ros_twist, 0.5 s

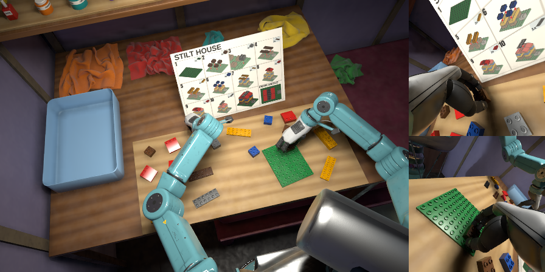R 540 -126 816, 1 -1 -100, -22 98 -1, 29, tips 15 24 124, 24 68 125, 6 67 125. L 669 201 838, 0 0 -100, -87 -49 0, 25, tips 15 -26 124, 24 -66 125, 7 -67 125. Base. Camera 114 217 1851, 46 -4 -89, -20 -98 -7

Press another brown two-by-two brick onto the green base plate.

right_twist: {linear: {x: 0.013, y: -0.005, z: 0.051}, angular: {x: 0.00, y: 0.00, z: -0.14}}
right_gripper: {position: 0.049}
right_thumb: {thumb_x: -0.001, thumb_y: -0.022, thumb_z: 0.001}
right_index: {index_x: 0.000, index_y: 0.022, index_z: 0.000}
right_middle: {middle_x: 0.000, middle_y: 0.024, middle_z: 0.001}
left_twist: {linear: {x: -0.118, y: -0.228, z: 0.014}, angular: {x: 0.00, y: 0.00, z: -0.30}}
left_gripper: {position: 0.010}
left_thumb: {thumb_x: 0.000, thumb_y: 0.000, thumb_z: 0.000}
left_index: {index_x: 0.000, index_y: 0.000, index_z: 0.000}
left_middle: {middle_x: 0.000, middle_y: 0.000, middle_z: 0.000}
cmd_vel: {linear: {x: 0.000, y: 0.000}, angular: {z: 0.000}}
